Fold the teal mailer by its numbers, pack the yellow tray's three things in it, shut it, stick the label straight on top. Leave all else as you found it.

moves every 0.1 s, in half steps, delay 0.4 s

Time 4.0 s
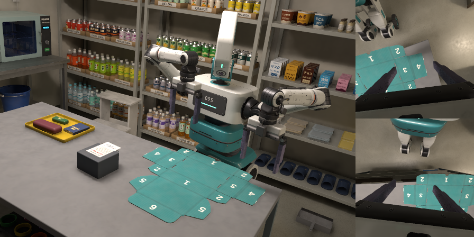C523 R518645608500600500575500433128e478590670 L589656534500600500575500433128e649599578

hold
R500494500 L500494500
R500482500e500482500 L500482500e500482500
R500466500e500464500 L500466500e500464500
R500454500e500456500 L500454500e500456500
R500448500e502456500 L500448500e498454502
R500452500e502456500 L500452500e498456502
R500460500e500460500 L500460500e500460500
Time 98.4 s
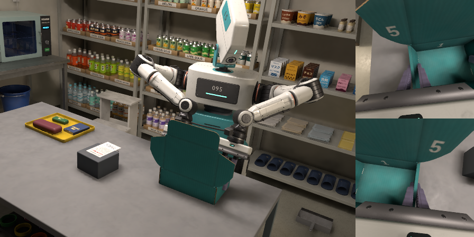C523 R506678542480590462412500547009e468593617 L554675518477590463412497548020e636590569

L502510498490498482492
L500510498492498482500
hold
hold
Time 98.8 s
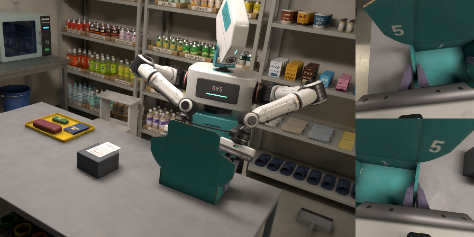C523 R506678542480590462412500547010e468593617 L555675518472590467413491548015e638591569

hold
hold
hold
L498518500500500498496
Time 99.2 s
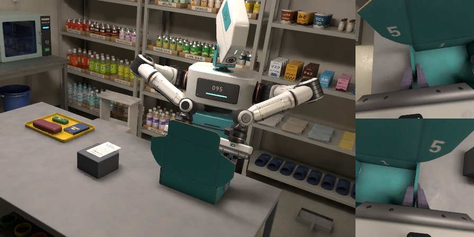C523 R506678542480590462412500547009e468593616 L555675517479590463412499547012e635589569

L498524500
L498532500
L498538500e494520490
L498544500e496528488
L498542500e498528490
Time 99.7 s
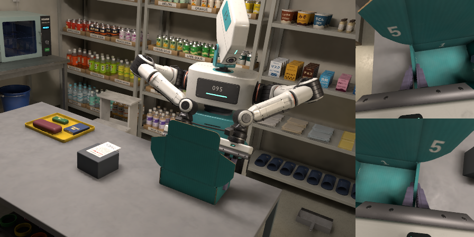C523 R506678542480590462412500547009e468593616 L555675517480590462412500547011e635589569

L498528500e498518494
L498520502504500498497
hold
hold
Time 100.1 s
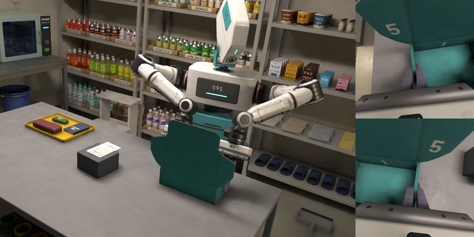C523 R506678543480590462412500547010e468593617 L555677517480590461412501547010e635592567

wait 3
R490516506 L490518510502498500500
R482516512502496500500 L482518518502496500500
R474516516 L478518526
R474516516502496498500 L478518526502496500500
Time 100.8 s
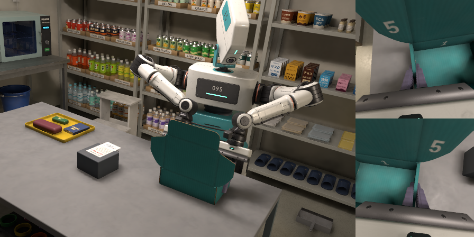C523 R506678543480590462412500547009e468593617 L555678517480590462412501547009e635593567

R474516516502496500500 L478518526502496500500
R476516516502496500500 L478518526502496500500
R476516516502496500500 L478518526502496500500
R474516516502496500500e480496518 L476518526504496500500
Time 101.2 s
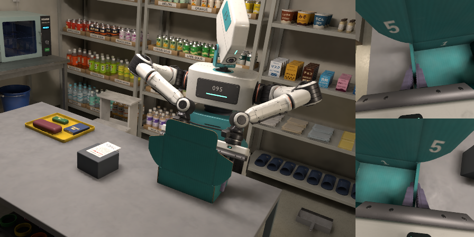C523 R503678545481590461411500545009e463593620 L552678520481590461411501545009e632592567

R474516516502496498500 L476518526504496500500
R478516516502496500500 L478518524502496498500
R486516510 L486518516
hold
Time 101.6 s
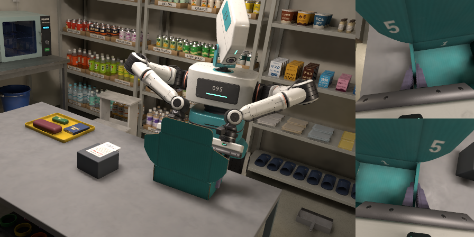C523 R498678548482590461409500543009e459592624 L549678525482590460409501542009e628591567

hold
R500506506502500498513 L500508504502500500513
R504500510 L502500504
R504498508 L504498500
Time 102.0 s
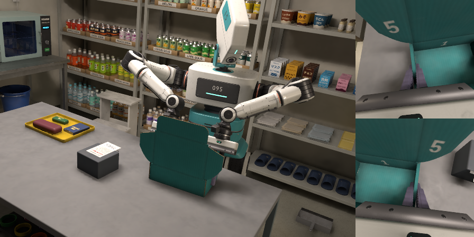C523 R495678550482590460409500541009e456592626 L546678528483590460409501540009e625590567

R502492504 L502492498
R502474500 L500474500
R500456500 L500454500
R500446500 L500444500
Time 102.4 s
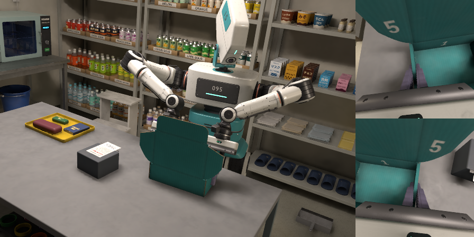C523 R495678551483590461409500541013e456592626 L546678528483590461409501541021e626590567

R500444500502500502500 L500446498500500498500
R500452492504500510500 L494452496498500490500e478472512
R502462488506500516500 L490462494494500484500e458470511
R502478492506500512500 L492480494494500488500
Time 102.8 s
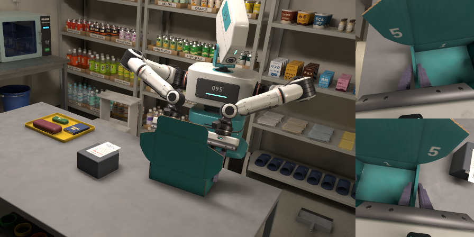C523 R495671551483591461409500541022e456588629 L546671528483590461409501541022e628586569

L496494498
hold
R498502498500500500478 L500502500500500500478
hold
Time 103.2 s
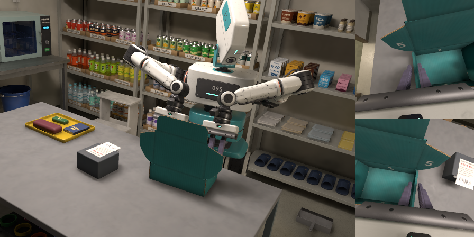C523 R496662550477590464409493541022e460584627 L545662528489591459409507540022e623582571

R500502500
L500500500
hold
R500500500
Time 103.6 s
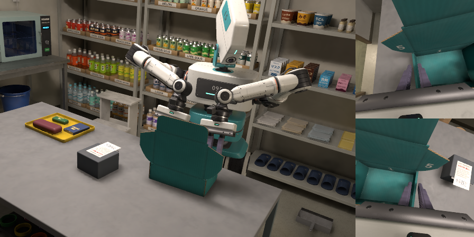C523 R496660549475590465409491540022e461584626 L544661527491590458409510540022e622581571

hold
hold
hold
hold
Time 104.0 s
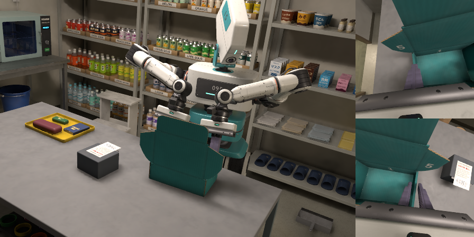C523 R496661549476590465409491540015e461584626 L544661527491590458409510540000e622581571

R500502500 L500502500
R500510500 L500512500
R500520500 L500522500
R500526500 L500524500
R500526500 L500524500
R500532500 L502534500
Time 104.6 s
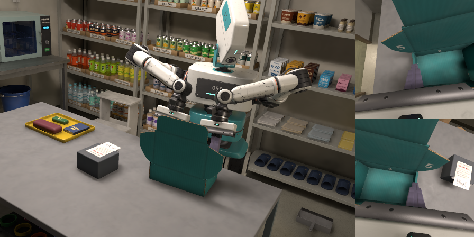C523 R496661549476590465409491540000e461584626 L544661527491590458409510540000e622582571

R500540500 L502542500
R498542502504500498500 L502544500
hold
hold
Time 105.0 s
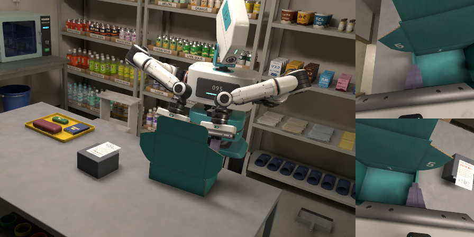C523 R496663549475590463409491541000e461585625 L544663527490589456409509540000e621583570

R492494506506500498540e496490512 L506502500508500498540
R480454514506500496540e488474532 L512462504508502500540
R448444533502500498540 L536436516506508506540
R425464561498500498540 L559434537506514512540
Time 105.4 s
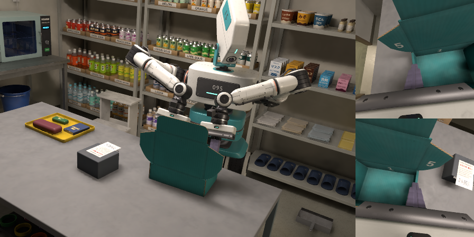C523 R496663549475589462409492541000e461585625 L544663527490589455409510540000e621583570

R411492569498500500540 L573456543506516512528
R405504567498500500540 L577470543506518514500e625512538
R405504569498502500540 L581472545508518514500
R407502569498502500532 L583472547508518514500
